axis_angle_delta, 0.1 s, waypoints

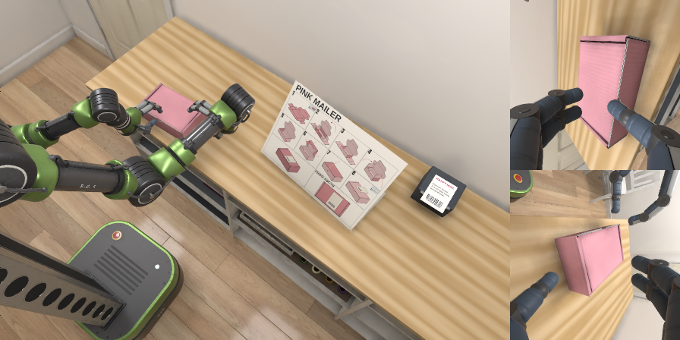R 576 -185 149, -7 83 -55, 8 56 83, 84, tips 0 -51 145, 12 50 147, -12 50 147. L 505 -39 142, 79 1 -62, -62 -1 -79, 28, tips 0 23 146, 12 -22 146, -12 -22 146. Base. Camera 104 -732 1117, 38 27 -88, 57 -82 0

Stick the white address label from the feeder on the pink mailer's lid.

right position: -0.1 0.0 0.0; rotation: -0.56 0.82 -0.03 0.3; gripper: 8.4; thumb: 0.0 -0.1 0.0; index: 0.0 0.0 0.0; middle: 0.0 0.0 0.0
left position: -0.1 0.1 0.1; rotation: 0.21 0.98 0.06 0.4; gripper: 2.8; thumb: 0.0 0.0 -0.1; index: 0.0 0.0 0.0; middle: 0.0 0.0 0.0
base: 0.0 0.0 0.0
